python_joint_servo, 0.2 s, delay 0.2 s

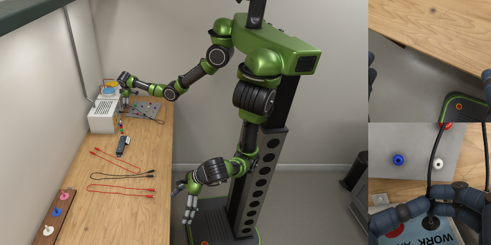R joints 32 38 60 -25 -81 -115, 609 -571 50, 8 17 -98, 7 98 18, 1, tips 0 -8 125, 12 9 129, -12 10 130. L joints 44 -17 144 45 -113 70, 362 360 152, 47 25 -85, 22 -96 -16, 126, tips 0 75 145, 12 -74 147, -12 -74 147. Torso joints 665. Base. Camera 453 928 961, -14 -80 -58, -99 15 3
right.servo_j([0.553, 0.663, 1.041, -0.439, -1.411, -2.016])
right.gripper.move(0.001)
right.move_thumb(0.000, -0.008, 0.125)
right.move_index(0.012, 0.009, 0.129)
right.move_middle(-0.012, 0.010, 0.130)
left.servo_j([0.762, -0.305, 2.519, 0.794, -1.977, 1.215])
left.gripper.move(0.126)
left.move_thumb(0.000, 0.075, 0.145)
left.move_index(0.012, -0.074, 0.147)
left.move_middle(-0.012, -0.074, 0.147)
torso.move(0.665)
base.move(0.000, 0.000, 0.000)

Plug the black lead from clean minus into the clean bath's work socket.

right.servo_j([0.548, 0.689, 0.994, -0.442, -1.393, -2.000])
right.gripper.move(0.000)
right.move_thumb(0.000, 0.011, 0.110)
right.move_index(0.012, -0.009, 0.118)
right.move_middle(-0.012, -0.010, 0.116)
left.servo_j([0.761, -0.305, 2.518, 0.793, -1.977, 1.215])
